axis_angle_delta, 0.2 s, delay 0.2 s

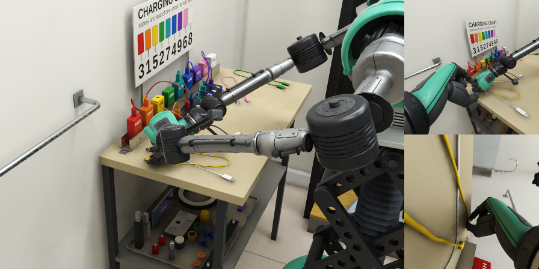R 577 196 12, 78 17 -61, -21 98 1, 0, tips 15 38 124, 15 59 127, 6 44 72, -10 40 63, -21 39 57. L 454 297 163, 6 -62 -78, -78 45 -42, 15, tips 15 -26 124, 15 -68 125, 6 -43 74, -10 -40 66, -21 -39 59. Base. Camera 17 1188 744, 33 -80 -50, -91 -40 4

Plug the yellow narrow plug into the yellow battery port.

right position: 0.1 -0.3 1.5; rotation: -0.81 0.53 -0.25 0.7; thumb: 0.2 1.6 -0.6; index: 0.4 -2.2 -0.9; middle: 0.0 0.0 -0.5; ring: 0.0 0.0 -0.4; little: 0.0 0.0 -0.4
left position: 0.1 0.0 0.0; gripper: 1.5; thumb: 0.0 0.0 0.0; index: -0.1 0.0 0.0; middle: 0.0 0.0 -0.1; ring: 0.0 0.0 0.0; little: 0.1 0.0 -0.1
base: 0.0 0.0 0.0
